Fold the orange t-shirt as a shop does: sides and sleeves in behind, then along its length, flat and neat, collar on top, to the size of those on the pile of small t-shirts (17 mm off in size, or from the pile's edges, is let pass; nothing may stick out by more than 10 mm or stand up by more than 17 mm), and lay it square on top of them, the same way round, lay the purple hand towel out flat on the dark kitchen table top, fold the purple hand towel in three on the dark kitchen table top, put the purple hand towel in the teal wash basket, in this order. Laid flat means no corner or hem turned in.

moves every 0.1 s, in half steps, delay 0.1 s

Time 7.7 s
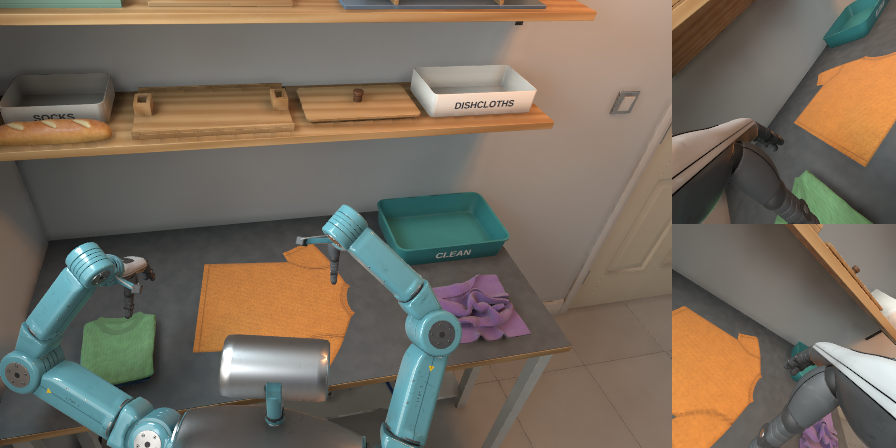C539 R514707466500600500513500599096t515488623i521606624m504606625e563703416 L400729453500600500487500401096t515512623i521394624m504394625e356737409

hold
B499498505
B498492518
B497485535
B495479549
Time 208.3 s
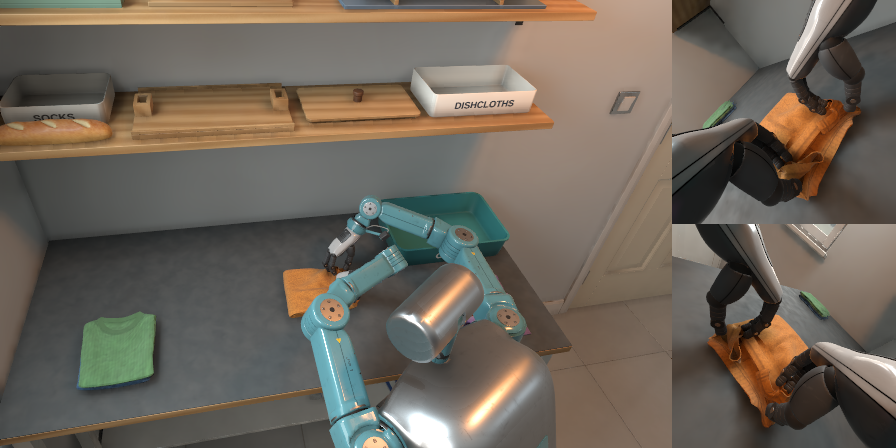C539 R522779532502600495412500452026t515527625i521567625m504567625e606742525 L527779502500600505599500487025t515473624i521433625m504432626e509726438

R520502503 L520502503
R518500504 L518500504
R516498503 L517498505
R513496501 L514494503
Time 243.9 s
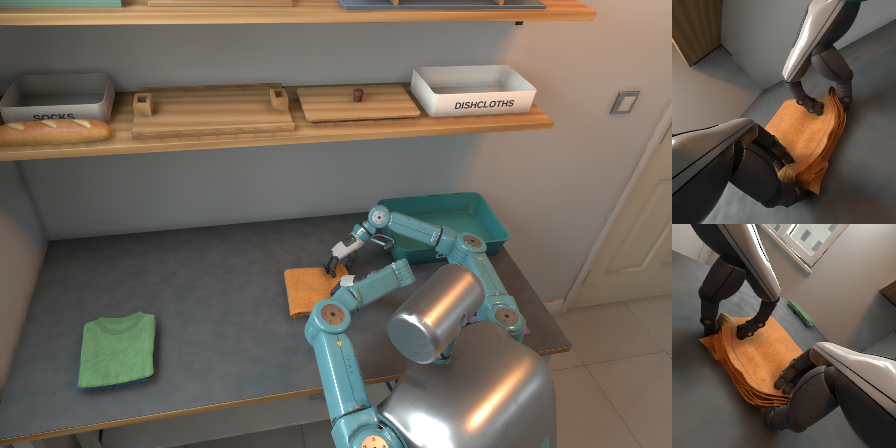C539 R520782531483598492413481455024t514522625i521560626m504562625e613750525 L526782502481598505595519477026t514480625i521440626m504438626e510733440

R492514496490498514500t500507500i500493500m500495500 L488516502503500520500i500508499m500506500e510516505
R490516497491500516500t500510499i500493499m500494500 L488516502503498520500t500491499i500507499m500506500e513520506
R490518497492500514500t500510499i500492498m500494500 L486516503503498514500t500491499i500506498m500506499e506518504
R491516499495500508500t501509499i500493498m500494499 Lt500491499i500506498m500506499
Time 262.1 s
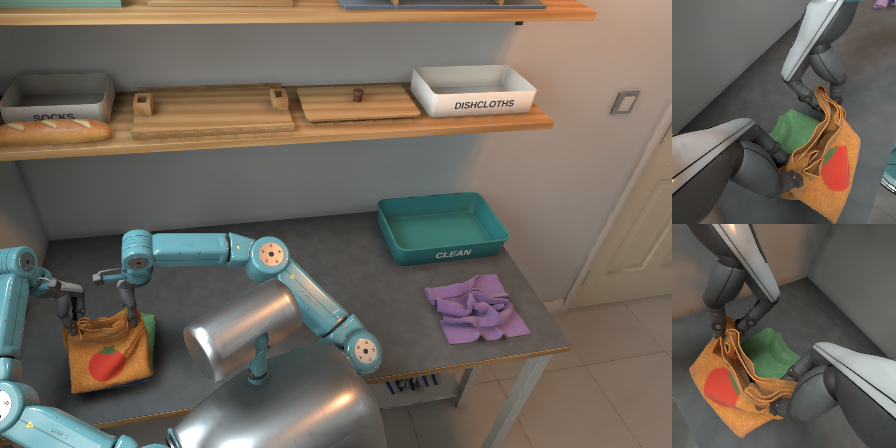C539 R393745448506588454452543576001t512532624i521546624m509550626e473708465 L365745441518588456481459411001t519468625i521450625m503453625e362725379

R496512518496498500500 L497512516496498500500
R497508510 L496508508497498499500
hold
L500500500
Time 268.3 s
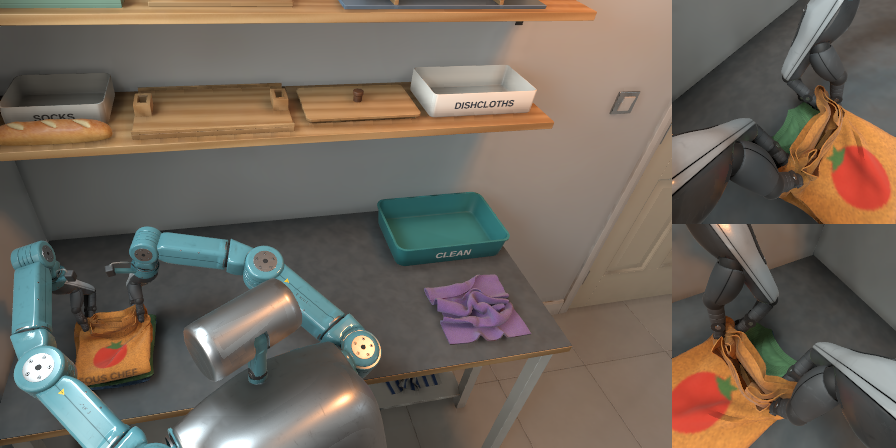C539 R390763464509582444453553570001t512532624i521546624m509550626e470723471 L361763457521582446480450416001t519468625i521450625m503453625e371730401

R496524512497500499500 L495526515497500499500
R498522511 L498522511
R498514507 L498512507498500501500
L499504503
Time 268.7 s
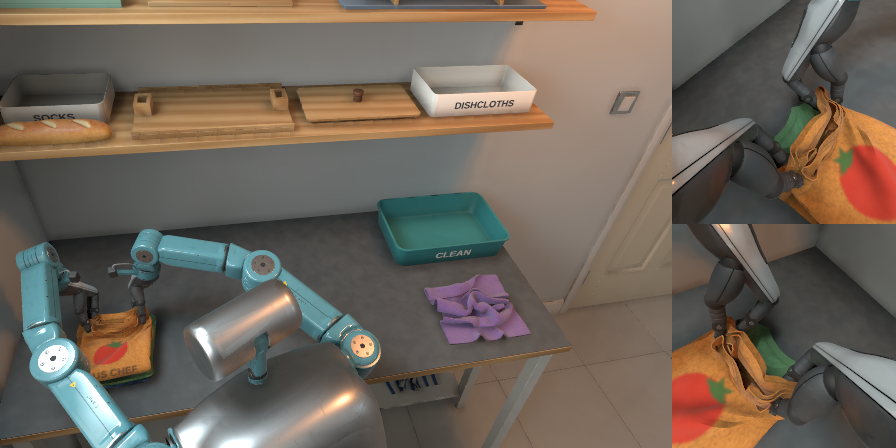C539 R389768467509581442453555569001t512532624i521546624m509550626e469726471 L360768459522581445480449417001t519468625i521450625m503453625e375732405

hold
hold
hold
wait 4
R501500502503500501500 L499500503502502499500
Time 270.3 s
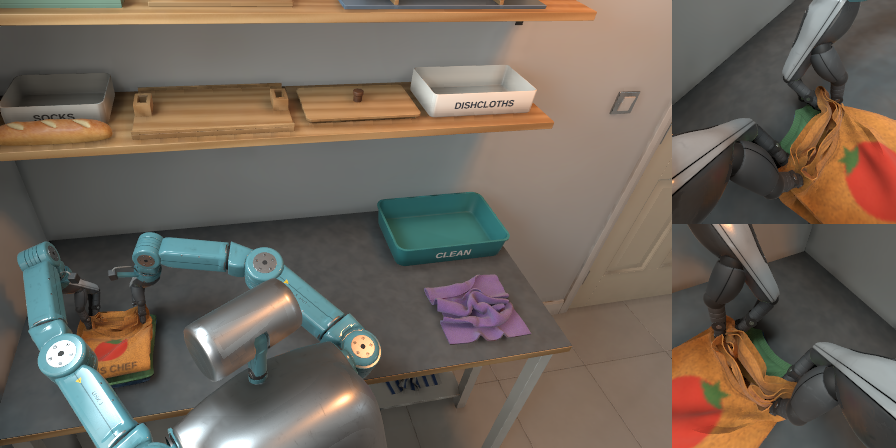C539 R388769469505585447456549575001t512532624i521546624m509550626e470724472 L359769462518584449476453415001t519468625i522450625m503453625e377731407

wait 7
Rt507536485i497480489 Lt500463484i496524488m502511494
Rt506524491i499492495m496496496 Lt499475491i498512494m501501497
Rt504504498i500511501m497508499 Lt497495497i499493499m501489499
Rt503493500i500519502m498515500 Lt496506499i499482500m500483500
Rt503490500i499521500m498515499 Lt496510500i499481500m501485500
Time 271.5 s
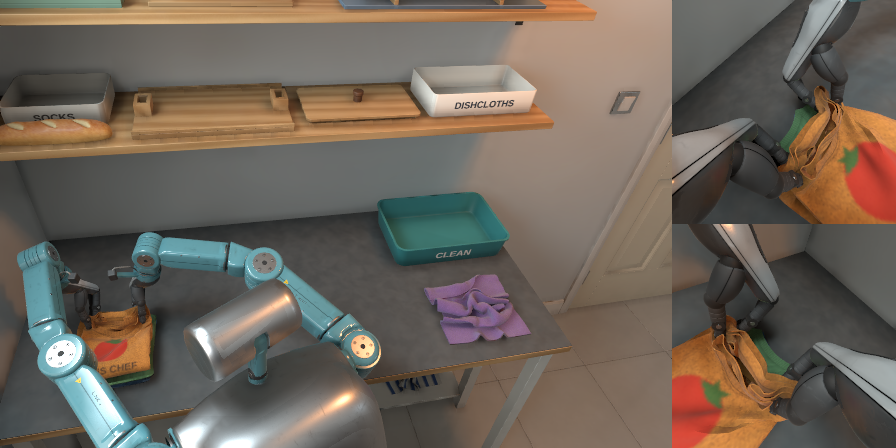C539 R389769469505585447456549575004t512533624i522550625m506554625e470724472 L359769462518584449476453415004t519467625i521447626m504448625e377731407

Rt502490501i499516500m498512500 Lt497511500i500485499m500487500
Rt501496500i500506499m499505500 Lt499504500i500495499m500494500
Ri501500500 Li500501500
Rt499501500i500498500 Li500500501
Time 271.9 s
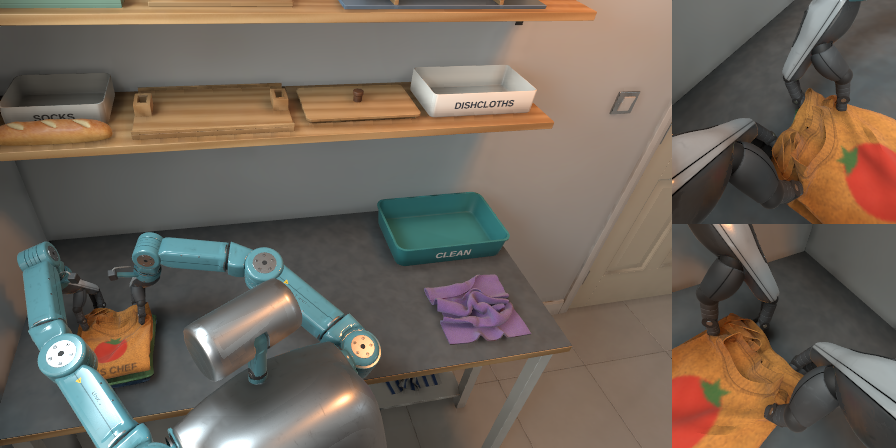C539 R389769469505585447456549575031t516524624i521571625m504570625e470724472 L359769462518584449476453415031t515476624i521429625m504431625e377731407

Lt501493499i500501500m500501500
Lt501487498i500504499m500503500
Lt501485497i500507498m500504499
R501502502 L501502502503500501500
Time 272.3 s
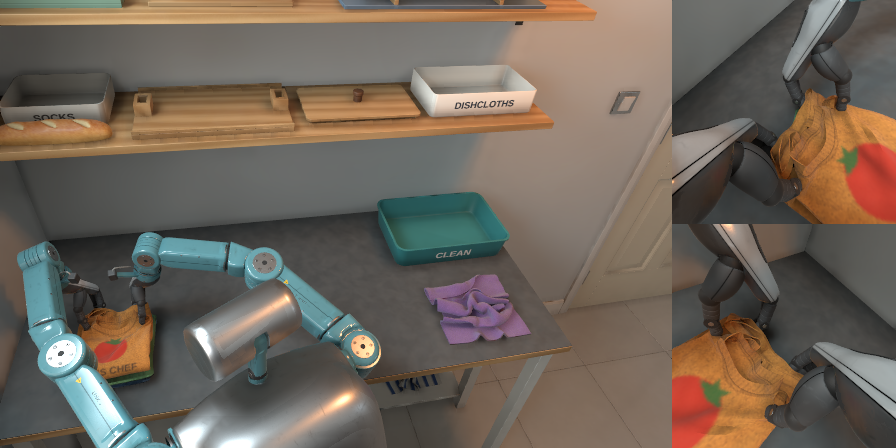C539 R389769469505585447456549575030t515524624i521569625m504570625e470724472 L359769462518584449476453415023t516470623i521431625m504432625e377731407

R498502505504500500500 L500502504505498502500t500497500i500502500m500502500
R497502510507498502500 L498502507507498502500t500503502i500499501
R495502510509498501500 L499504509509498501500t499505502i500498501
R496504512510498503500e497508503 L500504511511498500500
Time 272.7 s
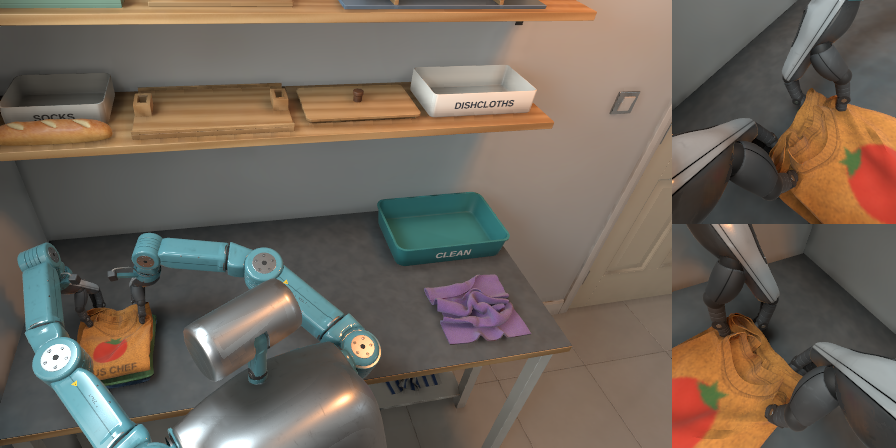C539 R388769470505587450455546576030t515525624i521569625m504570625e470724472 L359769464517586452478456413013t516463623i521434625m504435625e374732404

R494504513511498502500 L498504511511498500500m500501500
R495504515511498502500 L499504513511498502500t500502500
R495504515511498502500 L497504514511498502500
R495504515511498502500 L497504514511498502500i500499500
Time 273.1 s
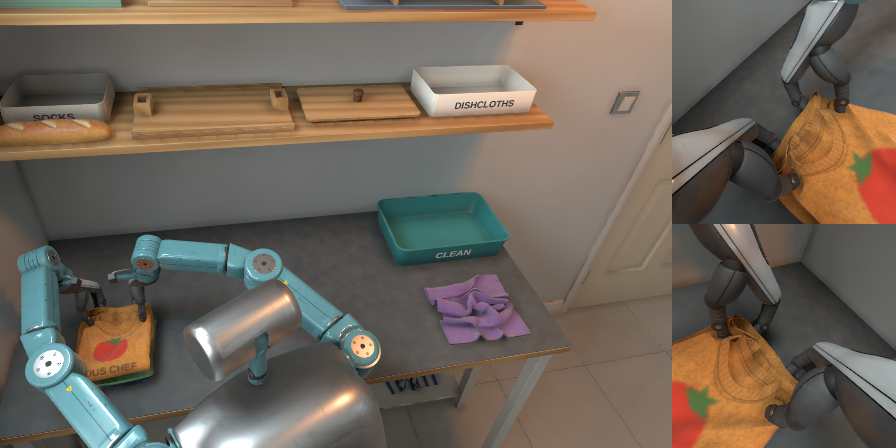C539 R387770473504590456454540579030t515525624i521569625m504569625e470725472 L359770466517589459479462410016t515466624i521434625m504436625e372733402

R495504517511498502500 L497504516511498502500t500501501
R496504518512498504500 L497504514512498504500m500499501e489498487
R494504519512498504500e502508506 L497504514512498504500
R494502517511498502500e498510501 L497502516513498501500
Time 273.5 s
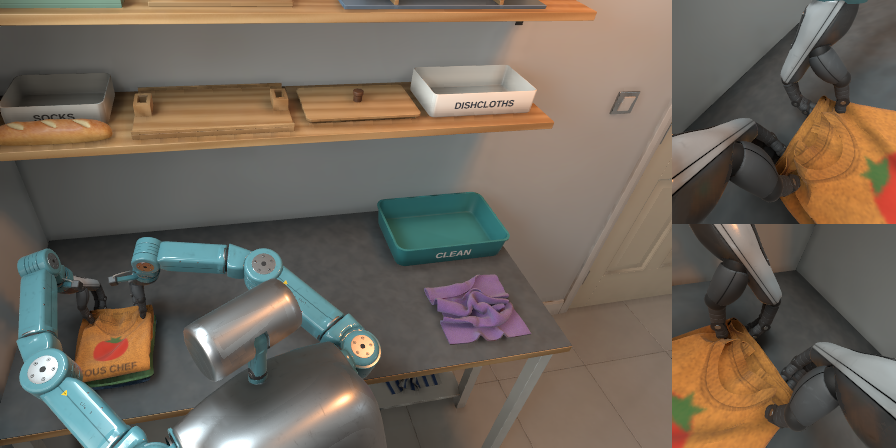C539 R386771477502594466451531582030t515525624i521569625m504569625e470726473 L358771470515593468481470406019t515468624i521433625m504435625e369734399

R494504517511500502500 L495504517511498502500
R495500517512500504500 L495502517511500502500m500501500
R498500518511500502500 L496500518511500502500
R496500518511498502500 L495500517511500502500
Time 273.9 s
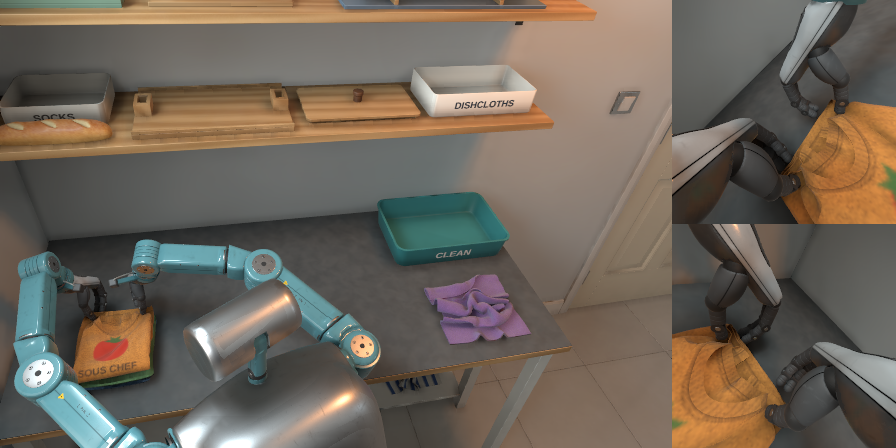C539 R385772481501597474450523584030t515525624i521569625m504569625e470726473 L357772474514596476482479404019t515468624i521433625m504435625e369736398

R495502517511498502500e497510503 L497502516511498502500t500506500i500500501m500497500
R495500517510500503500e497512503 L497500514510498503500t500507500i500499501m500495500
R497500514508500504500 L497500514510500503500t500506500i500499500
R496500512507500502500 L496500512507500502500
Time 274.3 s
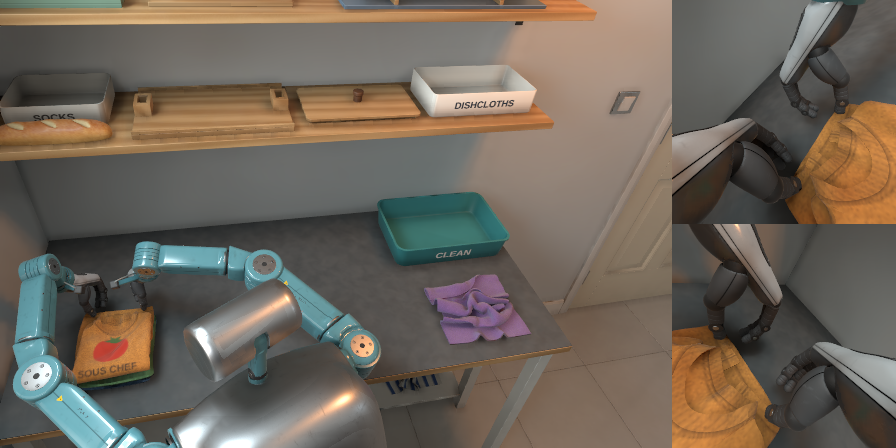C539 R384772485499598481449516585030t515525624i521569625m504569625e470727473 L356772478512598484484486402026t515473625i521432626m504432625e368736397

R498500507504500500500
L499500503
hold
hold
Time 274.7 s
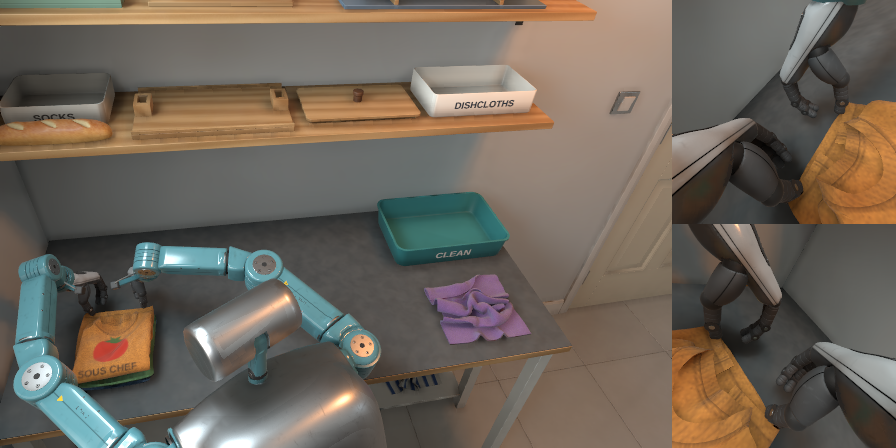C539 R383772487499599484449513585030t515525624i521569625m504569625e470727473 L356772479511598486484488402029t515475625i521432625m504431625e368737398

hold
R500490500 L500488500
R500478500497500499500 L502478499497500499500
R501472497496500500500 L502472499496500500500
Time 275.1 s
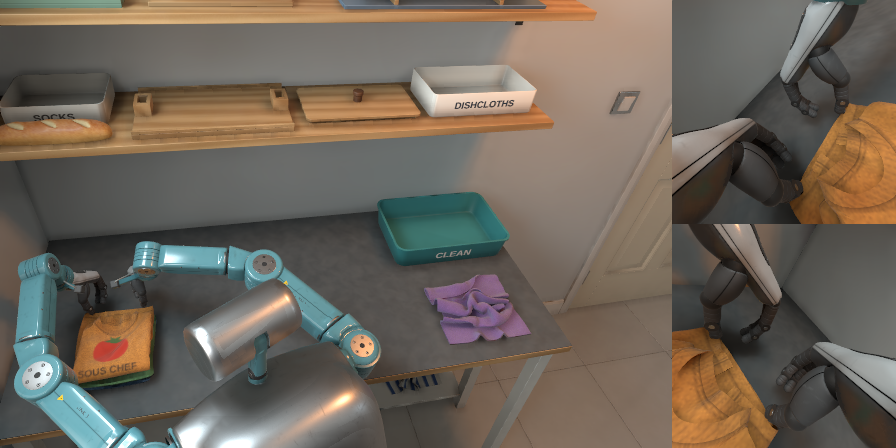C539 R383770487499599483449514585030t515525624i521569625m504569625e470727472 L356770479512598485484487402029t515475625i521432625m504431625e369735399

R501474497493500498500 L501474497496500500500
R502474493491500499500 L500474494493500498500
R501474487490500497500 L502474489489500498500
R506476481488500496500 L506476481486500497500
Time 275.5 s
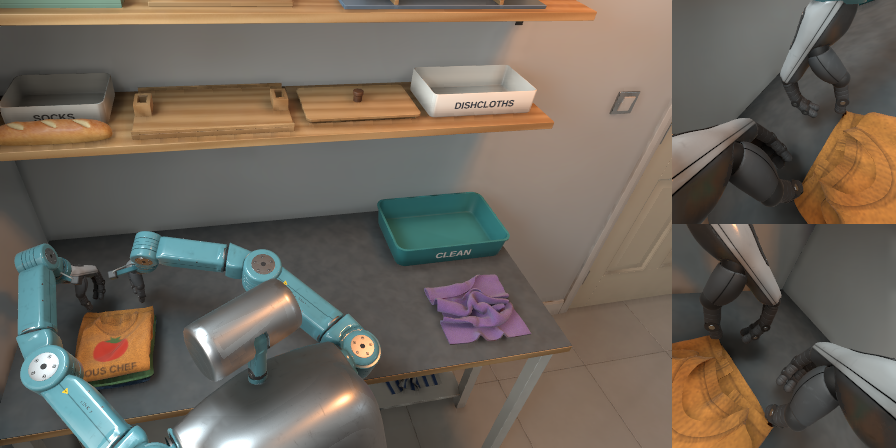C539 R384765485500598478449519584030t515525624i521569625m504569625e469725471 L356765478513597481484483403029t515475625i521431625m504431625e371732401

R507478474486500497500 L507478472486500497500
R506484470486500497500 L506482470486500497500
R506488470486500497500 L508486469486500497500
R506490470486500497500 L509490471486500497500
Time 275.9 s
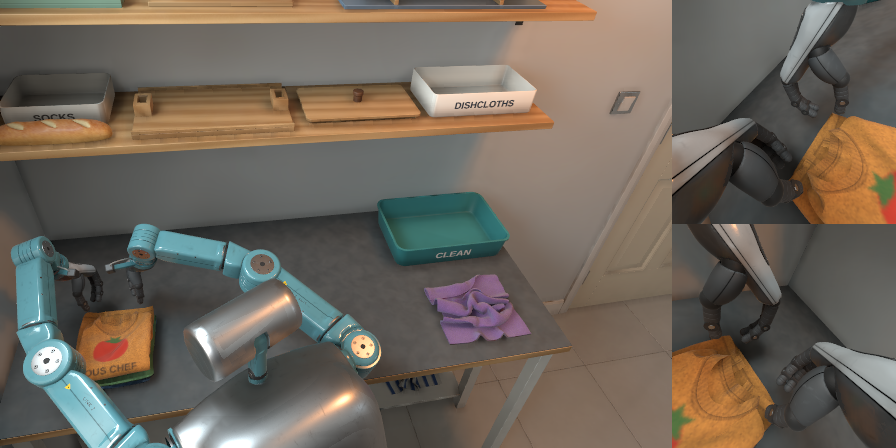C539 R385761479502595468450528582030t515525624i521569625m504569625e468723469 L357760472515595471483474405029t515475625i521431625m504431625e373729402

R507492472486500497500 L506492470486500497500
R507492472486500497500 L507494472486500497500
R507496474488500496500 L507496474486500497500
R507498474488500496500 L506496475488500496500
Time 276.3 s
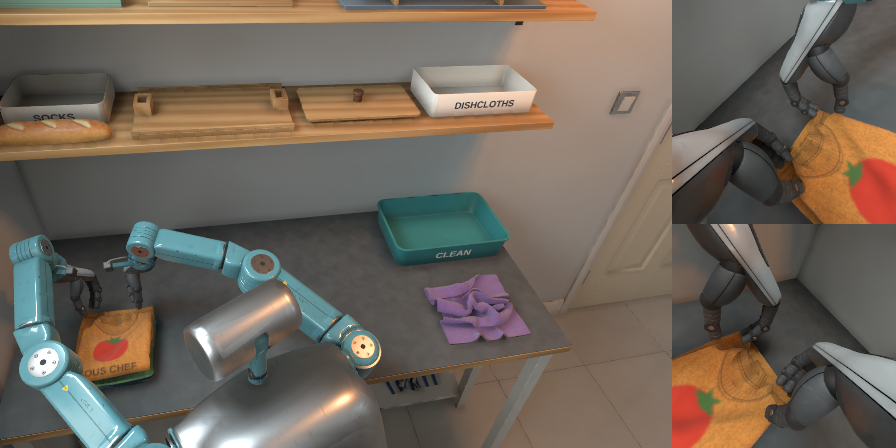C539 R387759473505591459451538579030t515525624i521569625m504569625e468723468 L359758465518591462483464408029t515475625i521431625m504431625e372728401

R506498476489500498500 L504498477490500497500
R503500486 L503500486493500498500
hold
R500500500 L500500500
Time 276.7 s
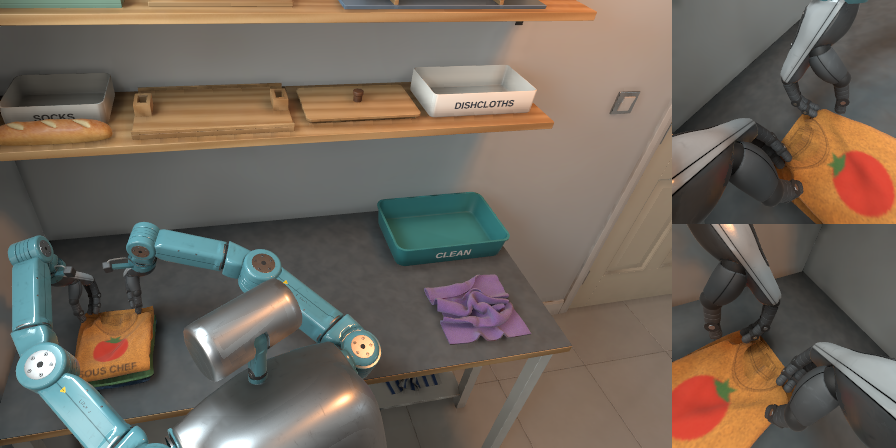C539 R388758469506588454451543576030t515525624i521569625m504569625e468723469 L360758461519588456482459411029t515475625i521431625m504431625e371728400

hold
hold
R502500506504500500500 L497500503505498502500
R502502510509500501500 L494500507508494505500
R502502512511500502500 L492502507510492505500
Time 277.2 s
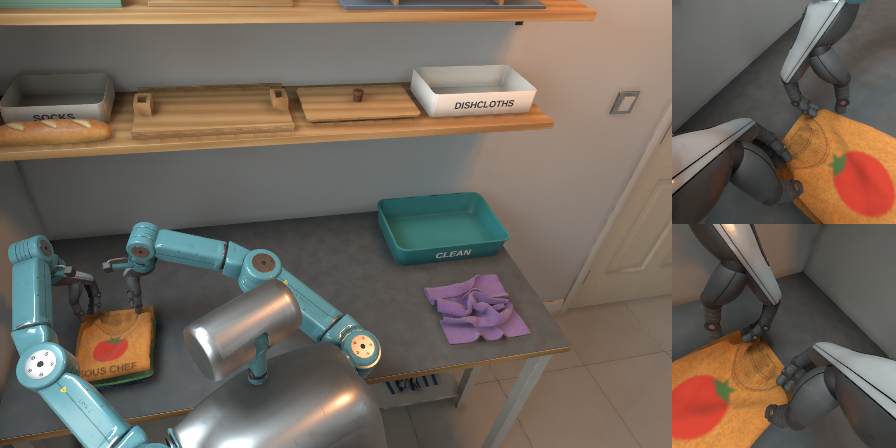C539 R388758469506589455451542577030t515525624i521569625m504569625e469723469 L360758461519588457483460410029t515475625i521431625m504431625e371728399

R504504511513500501500 L490506508513492506500e481500473
R504506511515500501500 L489508506513492506500
R503508509515500501500 L491508503513490506500
R502510506516500503500e510490509 L492512503514490508500
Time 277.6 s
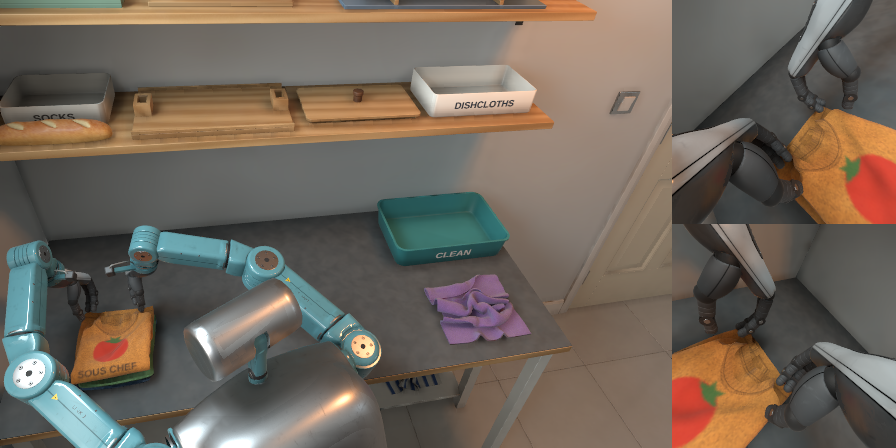C539 R389759472505594465451533581030t515525624i521569625m504569625e471722472 L357759463517593467491468406029t515475625i521431625m504431625e366729392

R502514506516500503500 L494514502515490507500
R504514505516500503500 L496514501515490507500
R503516503515500501500 L496518500515490507500
R504518500515500501500 L497518499514490508500
